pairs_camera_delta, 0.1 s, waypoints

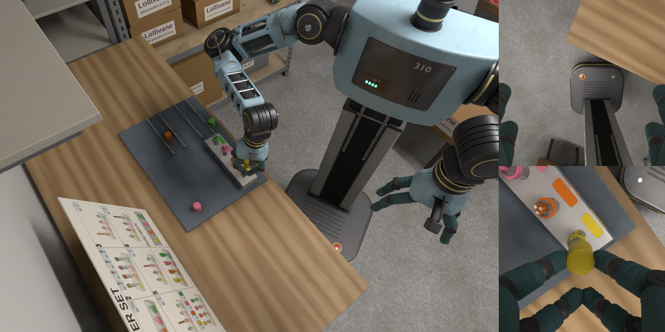R -5 3 1004, -13 51 85, 99 11 9, 16, tips 19 -17 130, 19 15 131, -19 6 130, -19 -5 130. L 309 91 658, -4 53 85, -88 -42 22, 112, tips 19 66 131, 19 -66 131, -19 -66 131, -19 66 131. Base. Camera 965, 4 -53 -85

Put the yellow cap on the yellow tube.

R: position x=-5 y=+3 z=+1 rotation rx=+0.3 ry=-2.3 rz=+1.5 grip=-15 thumb thumb_x=+0 thumb_y=+12 thumb_z=-4 index index_x=+0 index_y=-19 index_z=-9 middle middle_x=+0 middle_y=-18 middle_z=-10 ring ring_x=+0 ring_y=+16 ring_z=-10 | L: position x=+0 y=+0 z=+0 rotation rx=+0.0 ry=-0.1 rz=+0.0 | base forward=+1 left=+1 turn_left=+0.0
